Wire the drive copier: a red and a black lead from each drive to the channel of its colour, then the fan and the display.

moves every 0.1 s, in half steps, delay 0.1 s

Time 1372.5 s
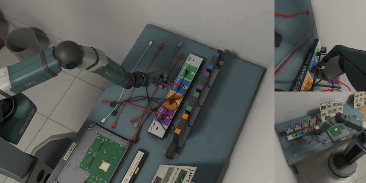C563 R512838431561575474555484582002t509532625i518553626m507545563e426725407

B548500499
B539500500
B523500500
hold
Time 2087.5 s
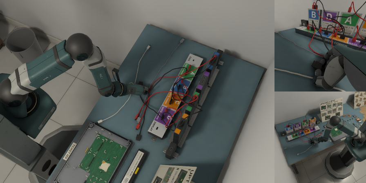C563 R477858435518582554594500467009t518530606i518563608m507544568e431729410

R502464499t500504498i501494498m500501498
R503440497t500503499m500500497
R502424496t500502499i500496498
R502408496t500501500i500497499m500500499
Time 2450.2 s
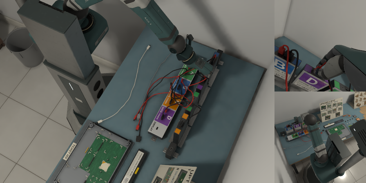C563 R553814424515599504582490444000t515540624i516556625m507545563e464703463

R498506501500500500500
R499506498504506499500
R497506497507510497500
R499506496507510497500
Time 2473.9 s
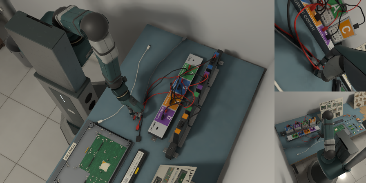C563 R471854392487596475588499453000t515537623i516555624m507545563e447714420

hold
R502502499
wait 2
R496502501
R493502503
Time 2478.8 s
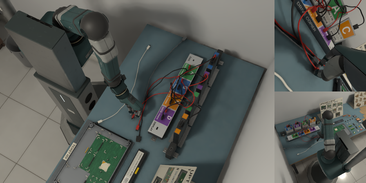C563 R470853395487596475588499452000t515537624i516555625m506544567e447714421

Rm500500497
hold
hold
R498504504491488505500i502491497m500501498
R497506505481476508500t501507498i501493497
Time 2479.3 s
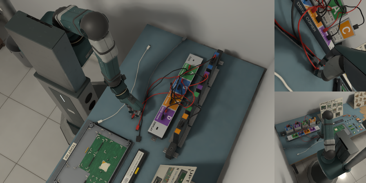C563 R470853395487596474588499453000t515536624i516554625m506544564e447714421

R498506507478472510500t501506499i501493498
R498508507478472510500i501494498
R499508506474474509500t501505498m500500501
R499508506472474507500t501505498i501495498
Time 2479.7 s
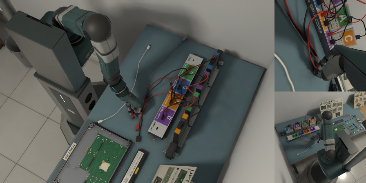C563 R470854395488589456596499472000t515536624i516555626m506545563e450718420

R497508505472476507500
R497508505472476507500t501505499m500499501
R497508505469478507500m500499501
R497508505470480504500i501495499m500499501
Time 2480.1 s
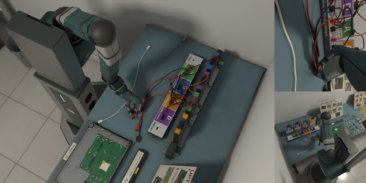C563 R469854395494577437599499489000t515536624i516555625m506545564e454725418

R498506504481488502500m500500501
hold
R500502500498498501500m500500501
hold
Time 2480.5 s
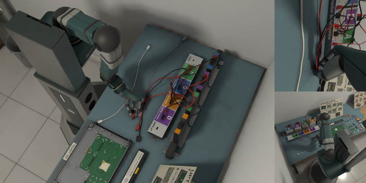C563 R469854395498570428600499497000t515536624i516555626m506544565e456728417

hold
R500504500t500506498i501494498
Rt501511497i502489496
Rt501514495i502487494m500501499
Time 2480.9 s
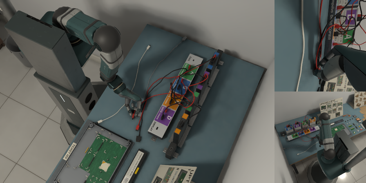C563 R469854395498569428600500497000t515536624i516555626m506544566e456729417

Rm500501498
Rt501514495i502486494
Rm500500498
hold
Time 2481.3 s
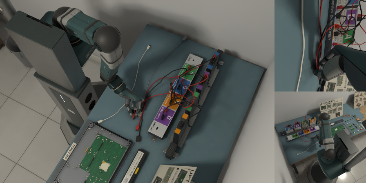C563 R469854395498569428600500497000t515537624i516555625m506545564e456729417

hold
R500486500502502499500
R503468497506504498500
R514456491516508497500t502511496i502488496
R521452488525514495500t501507498i501492498m500500499
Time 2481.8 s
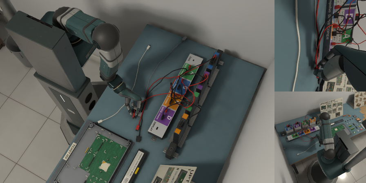C563 R470850395497572430600499495000t515537624i516555625m506545563e452720420

R521450488529520494500t501506498i501493498
R521448491531522493500m500500501
R521442494531522493500
R523438494529522494500
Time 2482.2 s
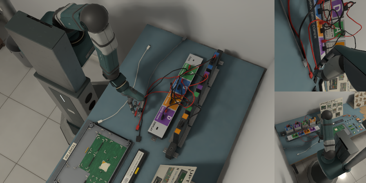C563 R474840393492585448598497480000t515536624i516555626m506545563e443704430

R531428490529522494500
R540420488529522494500
R550412488523518494500
R555410489521516494500
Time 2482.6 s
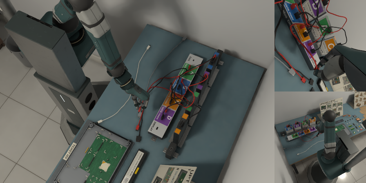C563 R481824392489594468593498464000t515536624i516555626m506545564e433692442

R558408489518514493500
R555408491513510494500
R550406498513510494500
R542410502512510496500
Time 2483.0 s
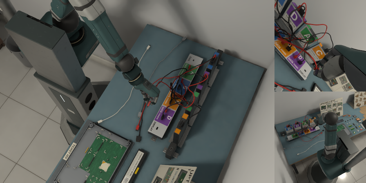C563 R493804390491598480590499456000t515536624i516555626m506545564e426686451

R525442503507506497500
R510478502
hold
hold
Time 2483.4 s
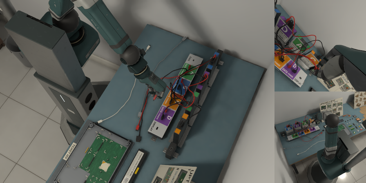C563 R498794391493599485588499452000t515536624i516555626m506545564e423685453

hold
R500502500
hold
R502502499
hold
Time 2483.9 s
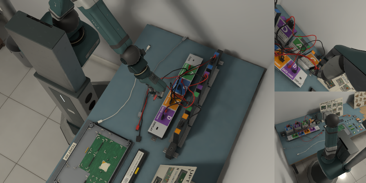C563 R498794391493599485588499452000t515536624i516555626m506545564e424685453

hold
hold
R539488484503500500500
R577476468504500499500
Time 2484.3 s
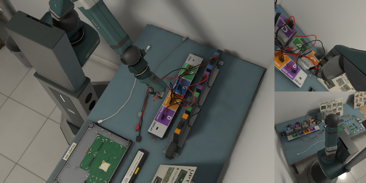C563 R501794390493599486588500452000t515536624i516555626m506545564e425686452

R598476462504500499500
R595486464503500497500
R583516469503500497500t502508498
R567548471t503510497i502491497
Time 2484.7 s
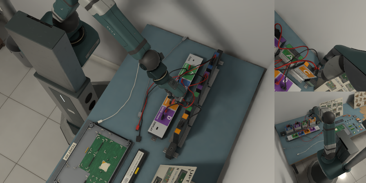C563 R520792382493599489588501452000t515536624i516555626m506545564e437693444

R545568476t503511497i502490497m500500499
R526568484t503513496i502488496
R514554489t503514496i502487495
R513538487t502512496i501488495
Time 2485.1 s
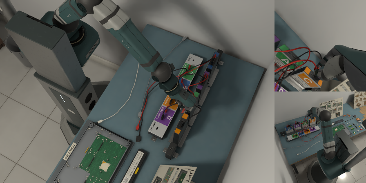C563 R527805378493599490588501453000t515537624i517554626m506545563e446701438

R508520491t502507498i501492497
R503508497t502506498i500494498
Rm500500501
Ri501494498
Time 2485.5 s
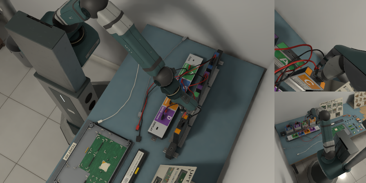C563 R528808377494599489588500452000t515536624i516555626m506545563e448703436

hold
hold
R498498501
R498496501
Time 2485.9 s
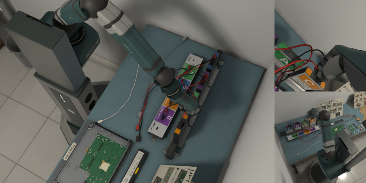C563 R528808377494599489588500452000t515536624i516555626m506545564e448703436

hold
hold
hold
R501510492505510496500i501495498m500500501
R502520483509520492500t502505499
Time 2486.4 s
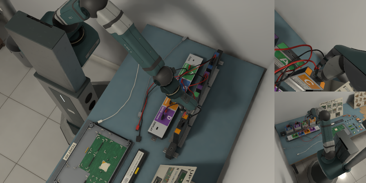C563 R528808377494599490588500452000t515536624i516555626m506545564e448703436

R499522483512522493500i501496499m500499502
R497518487511522491500t500504499i500495499m500499502
R494512489506514495500t500504499
R494506489m500500502
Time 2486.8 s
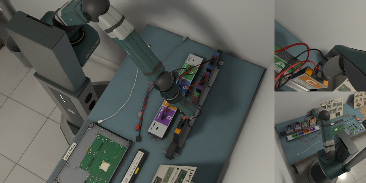C563 R528812374499600499579500439000t515536624i516555626m506544566e449706433

R495498491498500501500i501494498
R495496497497496503500t501505499i501494498
R496494498495494504500
R496494498495492504500
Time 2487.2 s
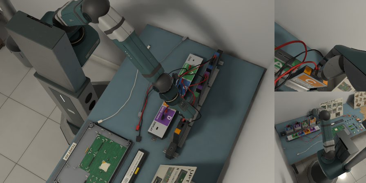C563 R527812373498600497580500440000t515535625i516554626m506544568e449706433

R497494497493488503500
R496494498491486505500
R496496498491486505500
R496498498492488506500
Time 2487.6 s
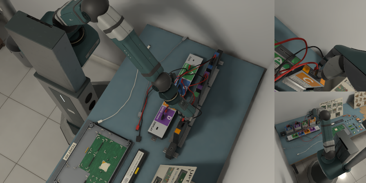C563 R526811372495600491585500447000t515535625i516554626m506544568e448705434

R499498498495492504500
hold
hold
hold
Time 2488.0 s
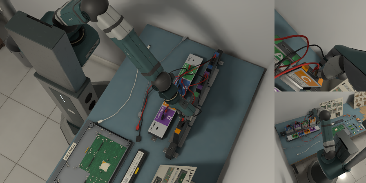C563 R526810372494599488587500451000t515535625i516554626m506544568e448705434

hold
hold
hold
hold
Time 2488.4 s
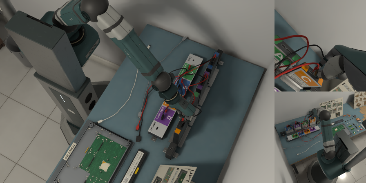C563 R526810372494599488587500451000t515535625i516554626m506544568e448705434

R499498498498498501500
R497498497
R498498494
R498496494498500501500
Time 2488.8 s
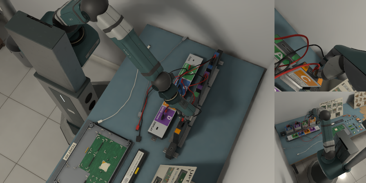C563 R526810371493599487588500452000t515535625i516554626m506544568e448705434

R498496494498498501500
R496496495
R497498497
hold
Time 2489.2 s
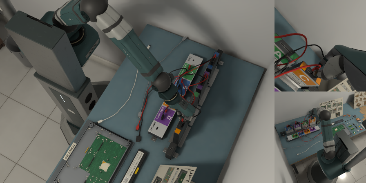C563 R525809370493599487588500452000t516535625i516554626m506544568e448705433

hold
hold
Rt500509498i501492498
Rt500509497i501492497m500500498
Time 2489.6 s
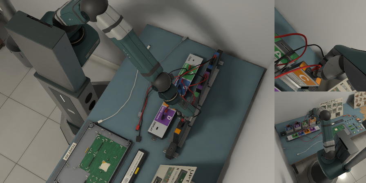C563 R525809370493599487588500452000t516535625i516554626m506544568e448705433

Rt500510497i501491497m500500497
Rt501511497i502490497
Rt500510497m500500497
Rm500501498
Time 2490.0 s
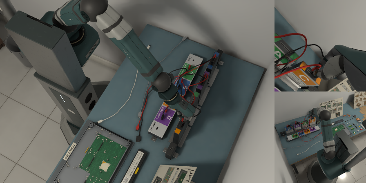C563 R525809370493599487588500452000t516536625i517554626m506544565e448705433

Rt500510497
hold
hold
R501500502
R501500504
